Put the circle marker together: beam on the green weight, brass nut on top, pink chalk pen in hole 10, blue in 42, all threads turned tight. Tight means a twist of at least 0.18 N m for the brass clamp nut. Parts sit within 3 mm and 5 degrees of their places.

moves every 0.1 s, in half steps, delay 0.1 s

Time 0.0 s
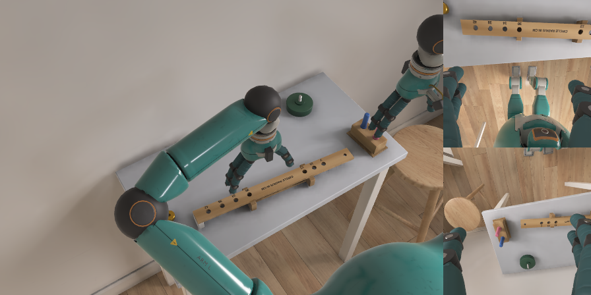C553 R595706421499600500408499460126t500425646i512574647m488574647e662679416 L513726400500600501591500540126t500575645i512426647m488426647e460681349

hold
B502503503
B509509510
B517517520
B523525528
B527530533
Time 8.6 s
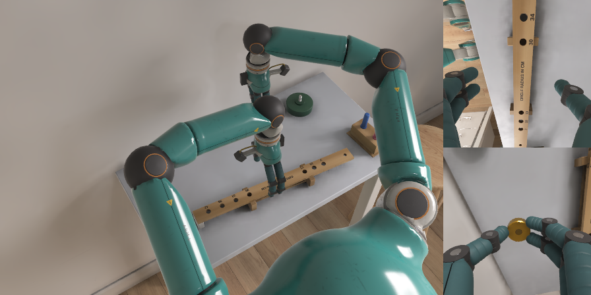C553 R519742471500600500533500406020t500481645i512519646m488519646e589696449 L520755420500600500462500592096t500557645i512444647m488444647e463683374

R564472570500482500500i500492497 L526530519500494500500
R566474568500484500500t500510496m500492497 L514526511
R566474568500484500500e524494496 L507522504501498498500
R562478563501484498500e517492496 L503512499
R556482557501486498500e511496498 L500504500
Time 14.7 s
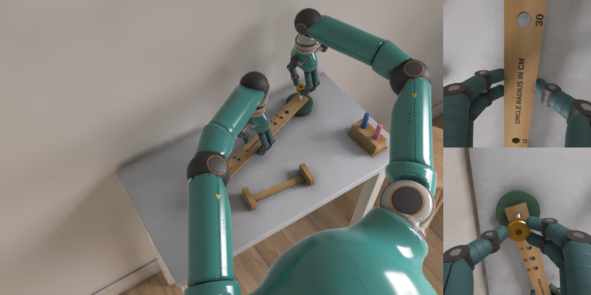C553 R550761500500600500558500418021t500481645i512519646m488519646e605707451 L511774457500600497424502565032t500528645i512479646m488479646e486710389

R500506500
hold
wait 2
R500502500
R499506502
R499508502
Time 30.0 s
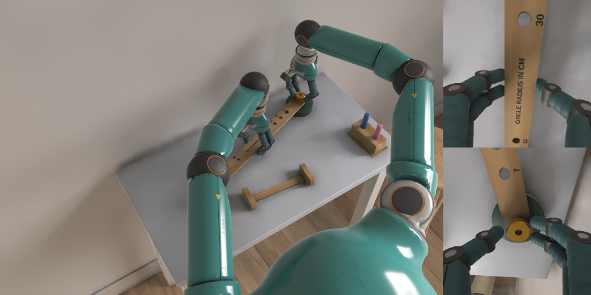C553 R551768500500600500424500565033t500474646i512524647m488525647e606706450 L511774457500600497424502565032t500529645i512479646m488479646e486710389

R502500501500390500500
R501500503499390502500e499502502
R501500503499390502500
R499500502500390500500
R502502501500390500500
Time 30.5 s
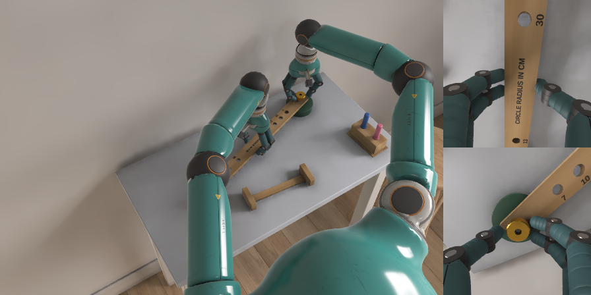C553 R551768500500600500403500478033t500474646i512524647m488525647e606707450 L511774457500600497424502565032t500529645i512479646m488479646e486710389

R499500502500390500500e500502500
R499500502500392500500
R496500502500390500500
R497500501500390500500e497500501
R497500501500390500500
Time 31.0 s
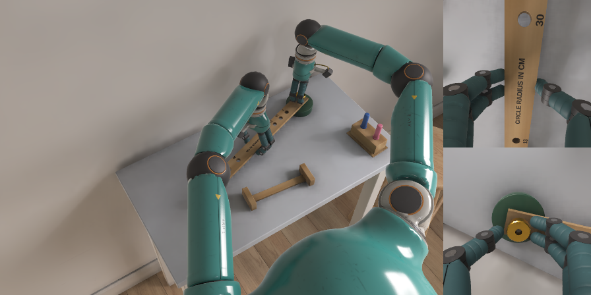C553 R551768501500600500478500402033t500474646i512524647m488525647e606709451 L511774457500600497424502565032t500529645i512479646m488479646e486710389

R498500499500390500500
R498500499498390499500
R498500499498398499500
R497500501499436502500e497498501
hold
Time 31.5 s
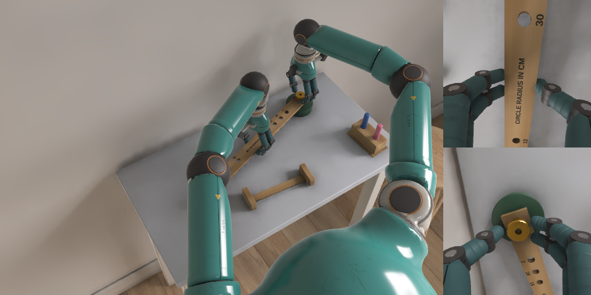C553 R550768500500600500562500422033t500474646i512524647m488525647e605710451 L511774457500600497424502565032t500529645i512479646m488479646e486710389

R500500500500496500500
hold
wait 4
R500502500
hold
hold
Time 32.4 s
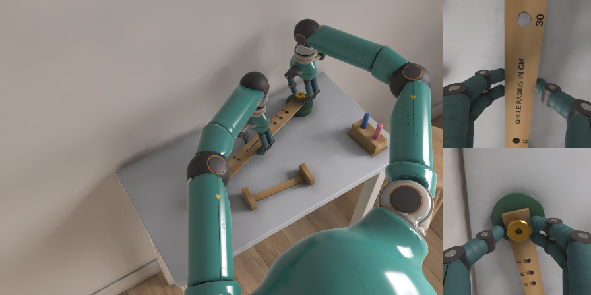C553 R550768500500600500564500423033t500474646i512524647m488525647e605710451 L511774457500600497424502565032t500529645i512479646m488479646e486710389

hold
R499500502500502500500t500505500i500495500m500494499
R501500503500506500500
R502500501500512500500t500505500i500495500m500494500
R502498501500526500500t500502499i500498499m500498499
R502498501502558501500t500507497i500495498m500495498
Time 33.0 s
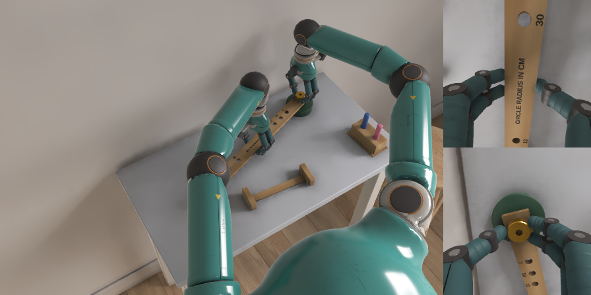C553 R550768500500600500558500418024t500479646i512520647m488520647e605710451 L511774457500600497424502565032t500529645i512479646m488479646e486710389

R500500500501590498500t500512495i500491497m500490496
R500500500501606498500t500514495i500490497m500488496e498494499
R500500500500610500500t500515494i500489496m500487495
R502498501500608500500m500487496
R502500501500608500500t500515494i500488496m500486496e501494498
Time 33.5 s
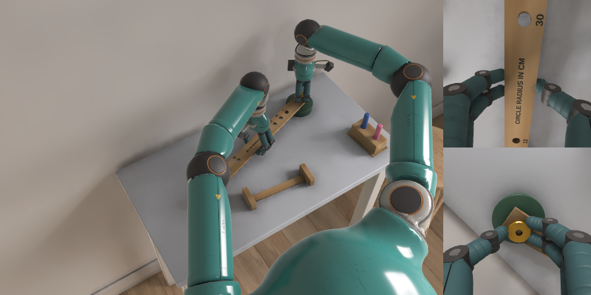C553 R551768501500600500485500401021t500481644i512519646m488520646e605709451 L511774457500600497424502565032t500529645i512479646m488479646e486710389

R501500498501610498500
R501498498501610498500
R500500500500608500500e498492499
R500500500502608501500
R500498500503610499500t500514495i500490497m500488496
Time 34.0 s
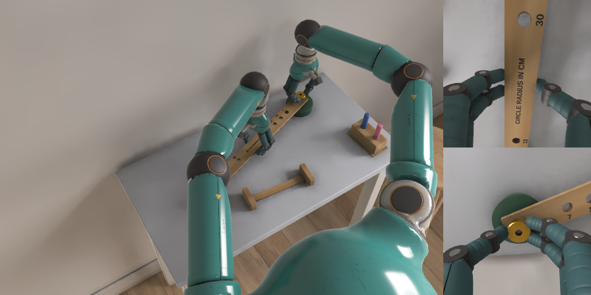C553 R551768500500600500405500470021t500481644i512518646m488519646e606707451 L511774457500600497424502565032t500529645i512479646m488479646e486710389

R501498498500610500500
R500500500500610500500e498494499
R500500500500610500500
R498498499501610498500t500513495i500491497m500489496
R500500500500608500500e496490500
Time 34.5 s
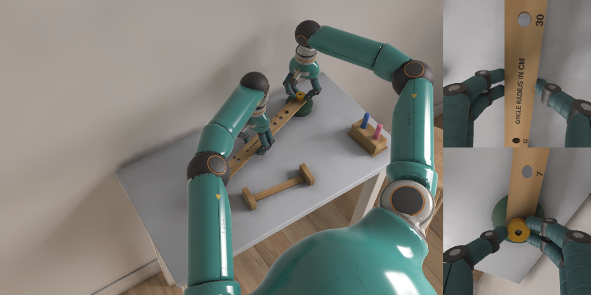C553 R551768500500600500425500566021t500480645i512518646m488519646e606707450 L511774457500600497424502565032t500529645i512479646m488479646e486710389

R500500500500608500500m500490496
R500498500500610500500
R498500499501610498500
R497500501501610498500
R499498502500608500500e493490500
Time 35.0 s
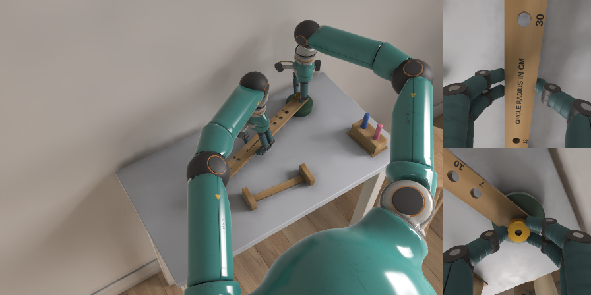C553 R550768500501600500516500599021t500480645i512518646m488519646e605706450 L511774457500600497424502565032t500529645i512479646m488479646e486710389

R499498502500608500500
R499498502501608498500
R499498502503610499500
R499498502502610501500e502492497
R501498503500608500500
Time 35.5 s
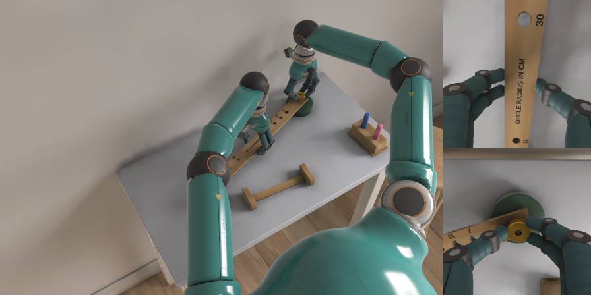C553 R550768500500600500593500538021t500480645i512518646m488519646e604704450 L511774457500600497424502565032t500529645i512479646m488479646e486710389

R501498503500608500500
R499498502501602498500e497492498
R500498500500564500500m500488496
R500498500500522500500
R500498500500504500500
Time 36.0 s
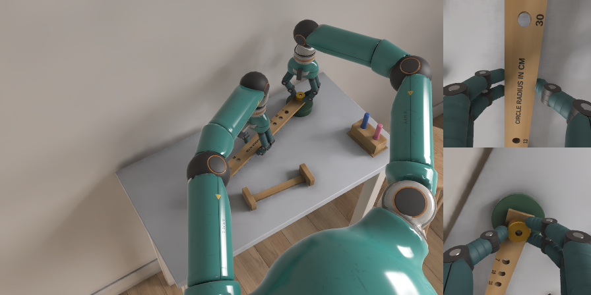C553 R550768500500600500592500461021t500481645i512518646m488519646e603703450 L511774457500600497424502565032t500529645i512479646m488479646e486710389

hold
Rt500510496i500493498m500491497
R500498500500494500500t500503499i500498499m500497499
R500498500500482500500t500499500i500501500m500501500
R498498499500446500500t500498500i500502500m500502500
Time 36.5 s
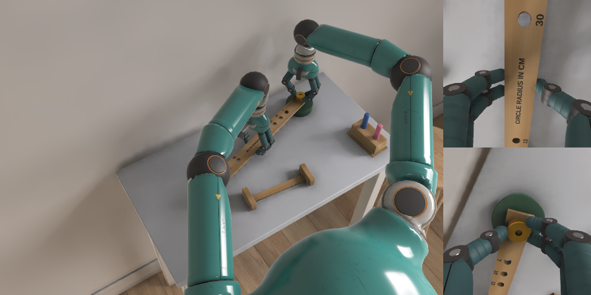C553 R550768500500600500593500464023t500480645i512519646m488520646e603703450 L511774457500600497424502565032t500529645i512479646m488479646e486710389

R499500497500410500500t500497500i500503500m500503500
R499502497500394500500t500497500e503502499
R501502498500390500500
R501500498500390500500i500502500
R501500498497390501500t500498500m500501500e503504499
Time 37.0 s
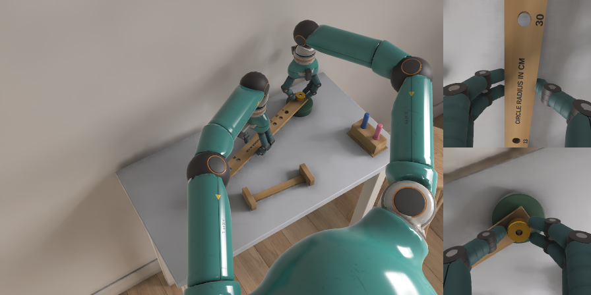C553 R550768500500600500588500547029t500476645i512522646m488523646e604704450 L511774457500600497424502565032t500529645i512479646m488479646e486710389

R501500498497390501500
R501500498500390500500i500501500
R503502499500392500500m500501500
R502500501500392500500e503502499
R502500501500390500500
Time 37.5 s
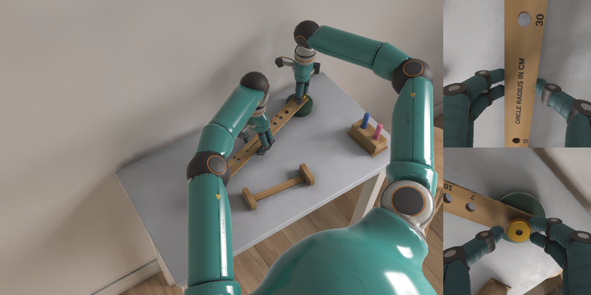C553 R550768499500600500506500600032t500475645i512524646m488524646e605706450 L511774457500600497424502565032t500529645i512479646m488479646e486710389

R502500501500390500500
R504502500498390499500e500500500
R502500501497390501500
R499500502499390502500
R501502503500390500500
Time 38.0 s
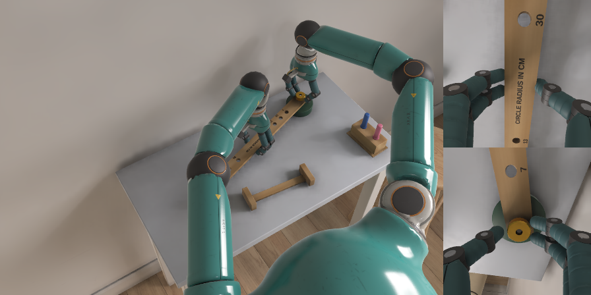C553 R551768500500600500418500557033t500475645i512524646m488525646e605707450 L511774457500600497424502565032t500529645i512479646m488479646e486710389

R502500501500390500500
R499500502500390500500e501498498
R501500503500390500500
R499500502500390500500
R499500502500390500500
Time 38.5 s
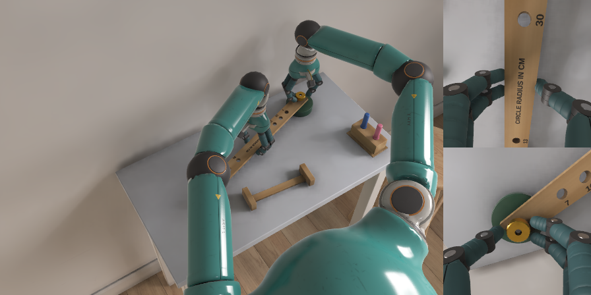C553 R551768500500600501405500468033t500475645i512524646m488525646e606708451 L511774457500600497424502565032t500529645i512479646m488479646e486710389

R499500502500390500500e500502500
R499500502497390501500
R497500501497390501500
R497500501500390500500
R498500499502390501500e503500499
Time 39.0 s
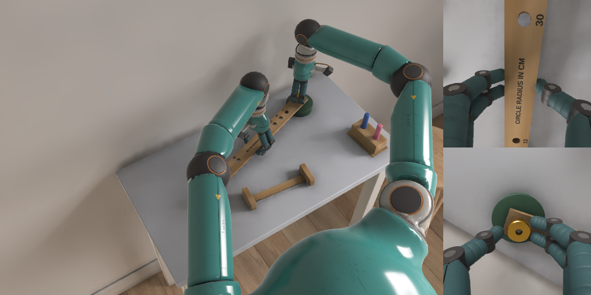C553 R550768501500600500488500401033t500475645i512524646m488525646e605710451 L511774457500600497424502565032t500529645i512479646m488479646e486710389

R498500499500390500500
R497500501500398500500
R498502499500436500500
R500502500500476500500
R500500500
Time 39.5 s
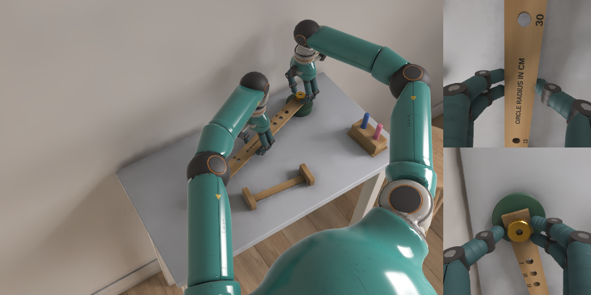C553 R550768500500600500563500422033t500475645i512524646m488525646e605711451 L511774457500600497424502565032t500529645i512479646m488479646e486710389

hold
Rt500503500i500496500m500496500
R500498500500502500500t500504500m500495500
R500498500500506500500i500496500
R502498501500512500500t500504500i500496500m500495500
R501500503500526500500t500501500i500499500m500499500
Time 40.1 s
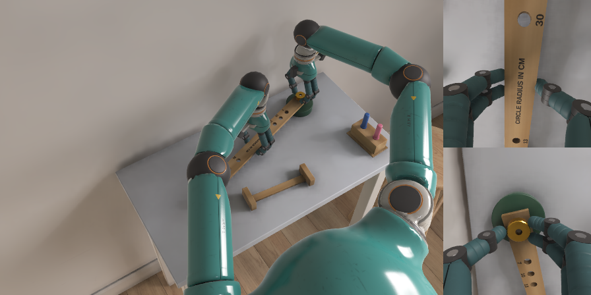C553 R550768500500600500562500421026t500478645i512521647m488521647e605711451 L511774457500600497424502565032t500529645i512479646m488479646e486710389

R501500503500558500500t500509497i500493498m500493498e498494499
R502500501500590500500t500516493i500487495m500486495
R502500501500606500500t500518492i500485494m500484494
R502500501500608500500t500516494i500486495e501494498
R502498501501608498500m500486495
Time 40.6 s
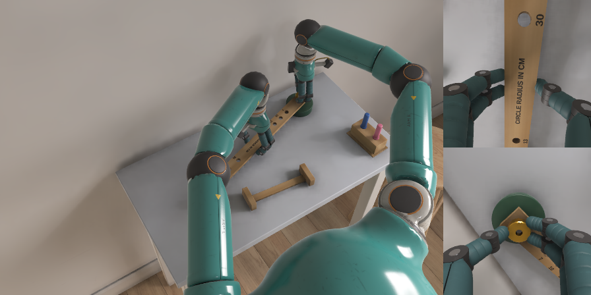C553 R551768501500600500505500400020t500482644i512519646m488519646e605710451 L511774457500600497424502565032t500529645i512479646m488479646e486710389

R500498500501608498500t500515495i500487496
R501498498500610500500t500514495e501492498
R501498498502610501500i500488496m500487496
R500500500501610498500t500513495m500488496
R500500500500610500500t500513495i500490496m500489496e498492499
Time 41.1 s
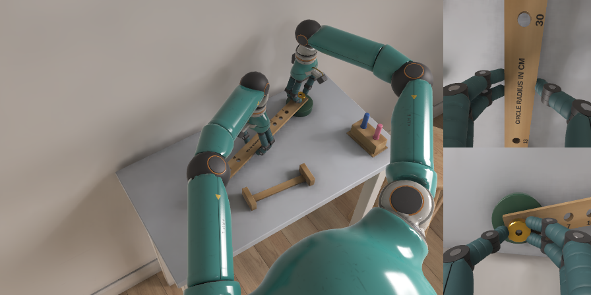C553 R551768500500600500412500452020t500481645i512518646m488519646e606708451 L511774457500600497424502565032t500529645i512479646m488479646e486710389

R500500500500608500500t500512496i500490497m500490497
R500498500500608500500t500511496
R500500500501610498500i500491497
R500500500501610498500m500491497e499492497
R500500500500608500500t500511496i500492497
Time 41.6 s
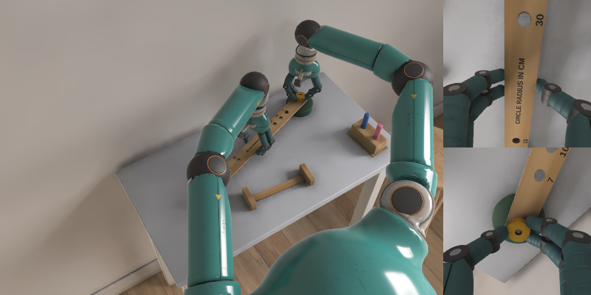C553 R551768500501600500413501549021t500481645i512518646m488519646e605707450 L511774457500600497424502565032t500529645i512479646m488479646e486710389

R500500500502608501500t500510496
R500500500501610498500
R500500500501610498500m500492497e496492500
R500500500500610500500
R499498502502608501500t500511496i500492498m500491497
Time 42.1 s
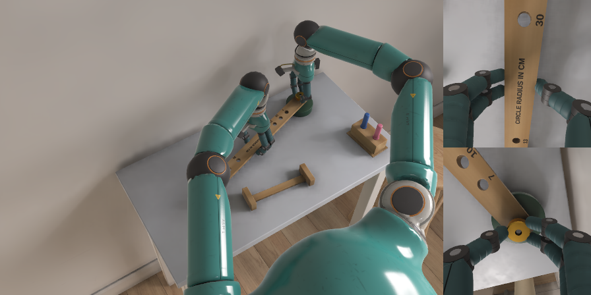C553 R550768500501600500496500600021t500481645i512518646m488519646e605705450 L511774457500600497424502565032t500529645i512479646m488479646e486710389

R499498502500608500500t500509497i500493498m500493498e496494500
R499500502500610500500t500508497i500495498m500494498
R499500502501608498500t500509497i500493498m500493498
R499498502501608498500i500494498e497492498
R499498502501610498500
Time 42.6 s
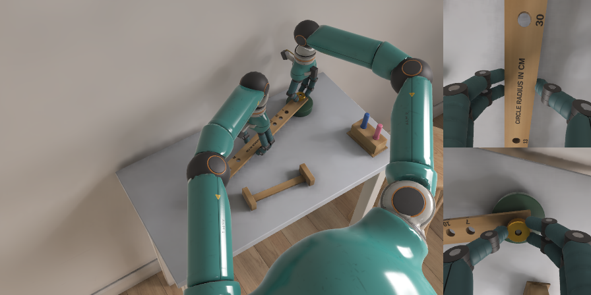C553 R550768500500600500577500564021t500480645i512518646m488519646e604705450 L511774457500600497424502565032t500529645i512479646m488479646e486710389

R499500502502610501500
R501500503502608501500e498492499
R501498503500600500500
R499498502500564500500
R500498500500524500500t500510496i500493498m500491497
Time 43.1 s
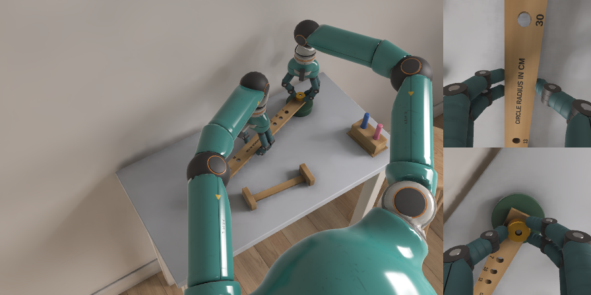C553 R550768500500600500594500465021t500481645i512518646m488519647e604703450 L511774457500600497424502565032t500529645i512479646m488479646e486710389

Ri500492498
hold
hold
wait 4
R500498500500494500500t500505499i500496499m500496499
R500498500500482500500t500501500i500499500m500499500
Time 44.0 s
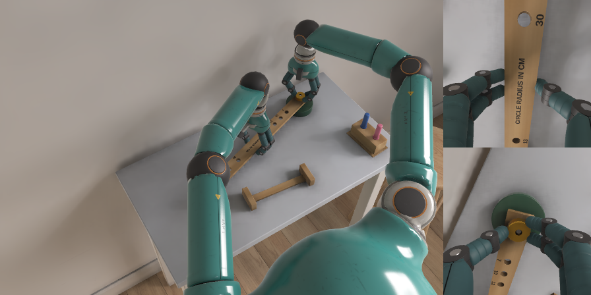C553 R550768500500600500592500461021t500481645i512519647m488519647e604703450 L511774457500600497424502565032t500529645i512479646m488479646e486710389

R500498500500448500500t500498500i500501500m500502500
R499500497500412500500t500497500i500503500m500503500e499500502
R499500497500396500500t500496500i500504500m500504500
R499500497500392500500
R501502498498392499500t500499500i500503500
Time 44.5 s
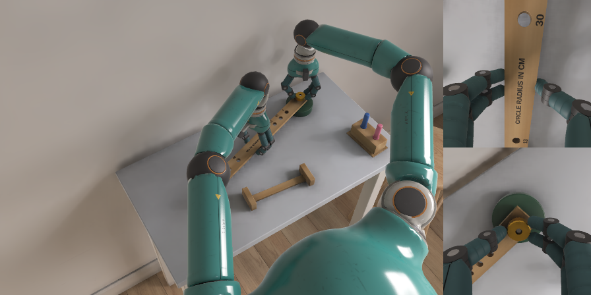C553 R550768500500600500596500527029t500477645i512522647m488523647e604704450 L511774457500600497424502565032t500529645i512479646m488479646e486710389

R501502498498392499500t500499500e500502500
R501502498500392500500t500499500
R501500498499392502500
R503500499499392502500t500499500
R503500499500392500500e506502499
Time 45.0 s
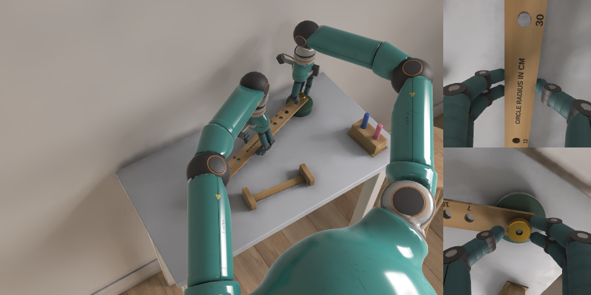C553 R550768499500600500528500596032t500475645i512525647m488524647e605706450 L511774457500600497424502565032t500529645i512479646m488479646e486710389

R503500499500392500500
R502500501498392499500
R503502502498392499500e500502500
R502500501499392502500
R502500501499392502500
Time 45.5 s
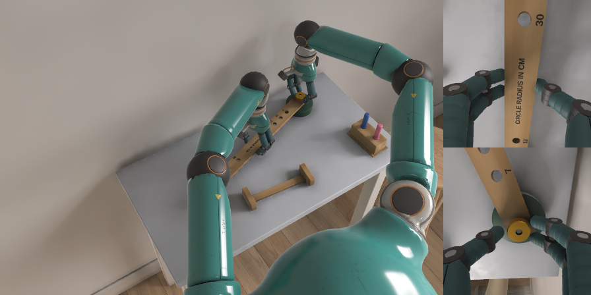C553 R551768500501600500434500575033t500475645i512525647m488524647e606706450 L511774457500600497424502565032t500529645i512479646m488479646e486710389

R502500501500392500500
R499500502500392500500e496502502
R499500502500392500500
R499500502500392500500
R501500503500392500500
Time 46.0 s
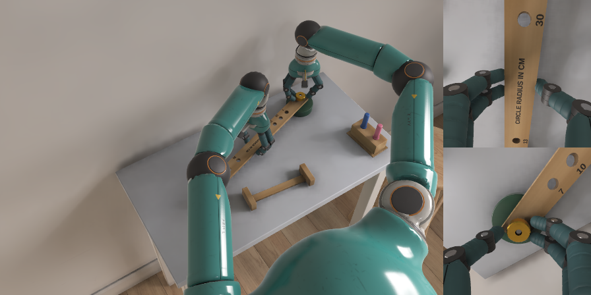C553 R551768500500600500401500483033t500475645i512525647m488524647e606708451 L511774457500600497424502565032t500529645i512479646m488479646e486710389

R501500503500394500500e496500502
R499500502499400502500
R497500501500436500500
hold
R500500500500496500500
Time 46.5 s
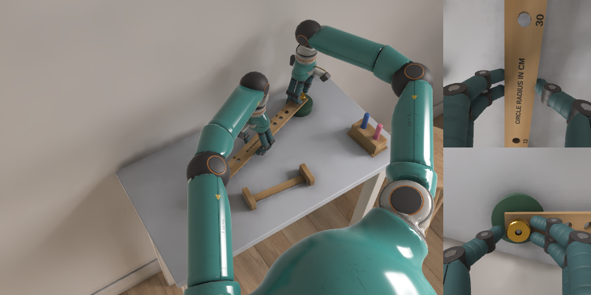C553 R551768500500600501442500419033t500475645i512525647m488524647e606709451 L511774457500600497424502565032t500529645i512479646m488479646e486710389

hold
hold
hold
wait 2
R500502500
hold
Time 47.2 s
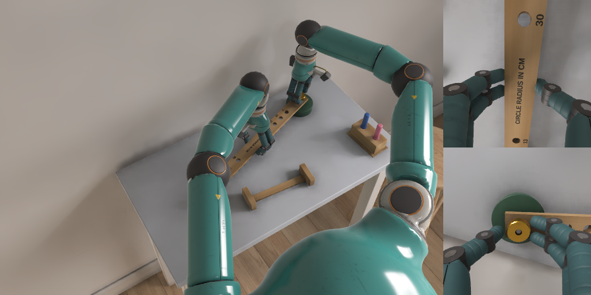C553 R551768500500600500442500419033t500475645i512525647m488524647e606709451 L511774457500600497424502565032t500529645i512479646m488479646e486710389

hold
hold
R500500500500502500500t500505500i500494499m500494499 L500500500
R500500500500506500500 Lt500483495i500514495m500514495
R500498500500512500500i500494500m500494500 L500498500
R500498500500524500500t500501500i500499500m500499500
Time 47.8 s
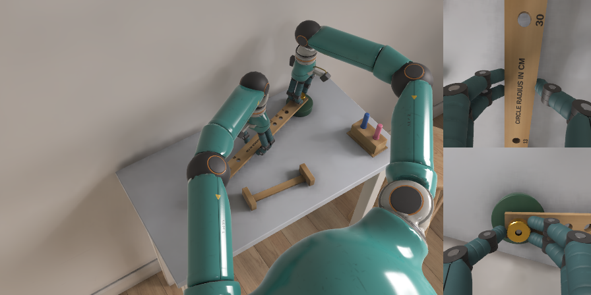C553 R551768500500600500438500421025t500479645i512520647m488520647e606709451 L511774457500600497424502565032t500529645i512479646m488479646e486710389

R500500500500554500500t500507497i500495498m500495498 L500496500
R503500499500584500500t500513495i500491496m500490496e497492501
R501500498500596500500t500513495i500491496
R501498498500600500500t500513496i500490497m500489497
R501498498500600500500t500513495i500490497
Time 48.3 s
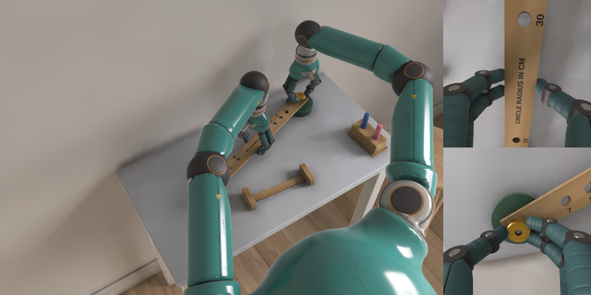C553 R551769500500600500404500473021t500481644i512518646m488519646e606708451 L511774457500600497424502565032t500529645i512479646m488479646e486710389

R501498498501600498500m500489496e499490497
R499500497501598498500t500513495
R499500497500600500500m500489496
R499498497500600500500
R499498497500600500500e498492499
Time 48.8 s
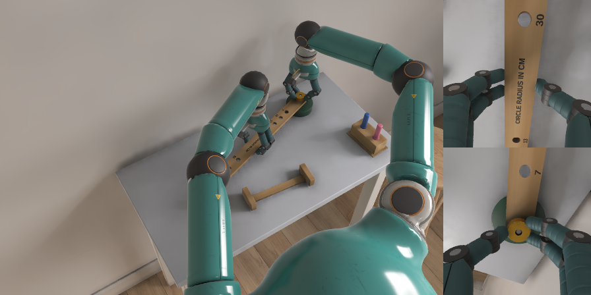C553 R551769500500600500427500569020t500481645i512519646m488519646e606707450 L511774457500600497424502565032t500529645i512479646m488479646e486710389

R498498499500600500500t500512496
R498498499500596500500
R498498499500584500500
R498498499500570500500
R498498499501556498500t500511496i500491497m500490497e497490498
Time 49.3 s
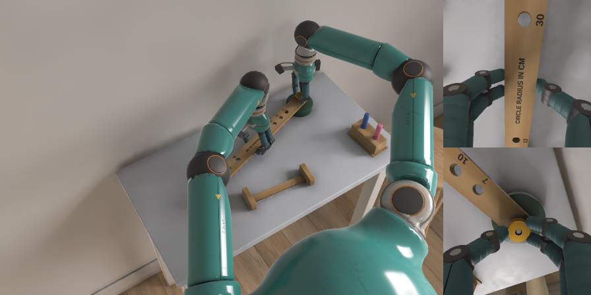C553 R551769500500600499500501600021t500481645i512519646m488519646e605706450 L511774457500600497424502565032t500529645i512479646m488479646e486710389

R498498499501542498500
R500500500500522500500
hold
hold
R500498500500504500500t500513495i500490497m500488496
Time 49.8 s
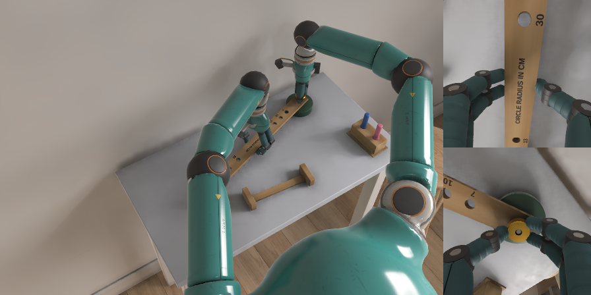C553 R550769500500600500520500598021t500481645i512519646m488519646e605705450 L511774457500600497424502565032t500529645i512479646m488479646e486710389

R500498500500510500500t500521490i500483494m500482493
R498498499500522500500t500524488i500481492m500480491
R498498499500536500500t500525488i500480492m500479491
R500498500502546501500
R500498500502548501500
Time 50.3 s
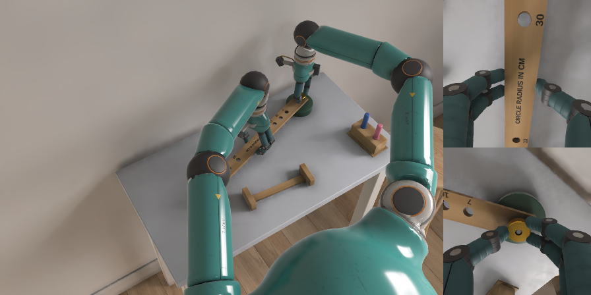C553 R550769500500600499540500592019t500482644i512518646m488518646e605705450 L511774457500600497424502565032t500529645i512479646m488479646e486710389

R500498500500542500500
R500498500500534500500
R500498500500530500500
R500498500500530500500
R500498500500530500500e496492500
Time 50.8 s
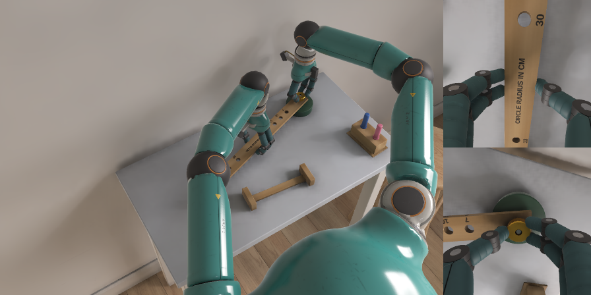C553 R550769500500600500569500573019t500482644i512518646m488518646e605705450 L511774457500600497424502565032t500529645i512479646m488479646e486710389

R500498500500530500500
R500498500500530500500
R500498500500530500500
R500498500500530500500
R500498500500530500500
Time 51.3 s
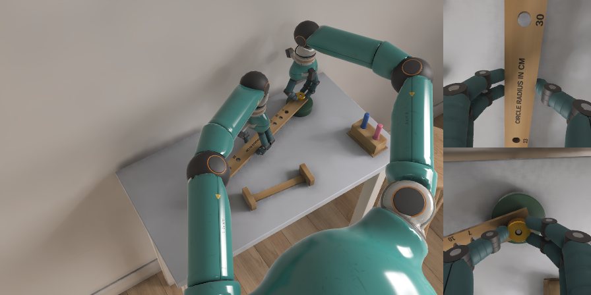C553 R550769500500600500588500548019t500482644i512518646m488518646e604704450 L511774457500600497424502565032t500529645i512479646m488479646e486710389

R500498500500530500500
R500498500500530500500
R500498500500530500500
R500498500500530500500
R500498500500530500500
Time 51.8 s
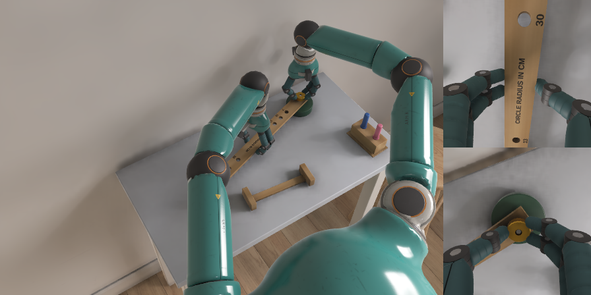C553 R550769500500600500598500521019t500482644i512518646m488518646e604704450 L511774457500600497424502565032t500529645i512479646m488479646e486710389

R500498500500530500500
R500498500500530500500e498494499
R500498500500530500500
R500498500501530498500
R500498500501530498500
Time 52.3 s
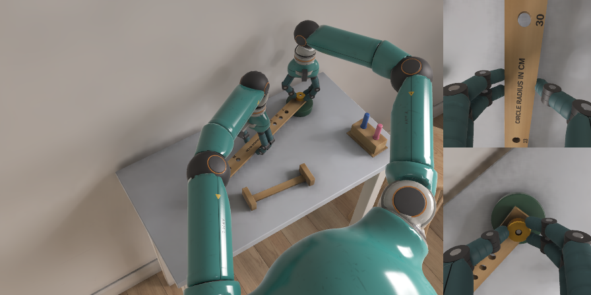C553 R550769500500600500600500493019t500482644i512518646m488518646e604704450 L511774457500600497424502565032t500529645i512479646m488479646e486710389

R500498500500530500500
R500498500500530500500
R501498498500520500500
hold
hold
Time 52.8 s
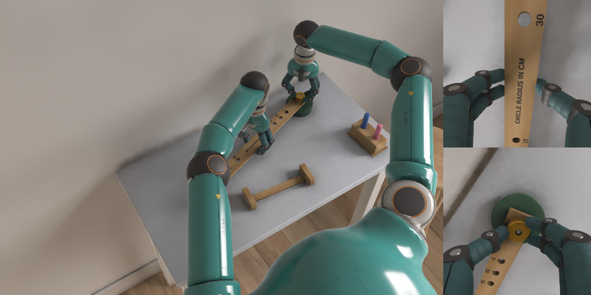C553 R550769500500600500597500474019t500482644i512518646m488518646e604703450 L511774457500600497424502565032t500529645i512479646m488479646e486710389

R500498500500506500500
R500498500500512500500
R500498500500516500500
R501498498500516500500
R501498498500510500500
